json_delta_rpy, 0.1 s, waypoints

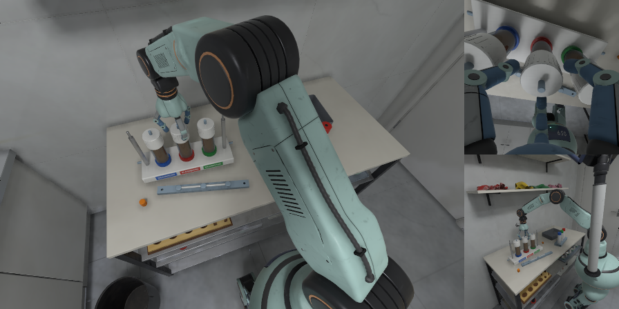R 561 203 206, 0 0 -100, -31 -95 0, 70, tips 0 -43 146, 37 22 147, -37 21 147. Base. Head -19 55. Camera 38 186 747, 54 -19 -82, -33 -95 0

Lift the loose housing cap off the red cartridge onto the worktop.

{"arm": {"position": {"x": -0.4, "y": 0.1, "z": 0.1}, "rotation": {"roll": -0.1, "pitch": -0.1, "yaw": 0.8}, "grip": 0.45, "thumb": {"thumb_x": 0.0, "thumb_y": 5.0, "thumb_z": 0.0}, "index": {"index_x": -5.0, "index_y": -3.0, "index_z": 0.0}, "middle": {"middle_x": 4.0, "middle_y": -3.0, "middle_z": 0.0}}, "base": {"forward": 0.7, "left": -0.7, "turn_left": 0.0}, "head": {"pan": 0.2, "tilt": -0.5}}
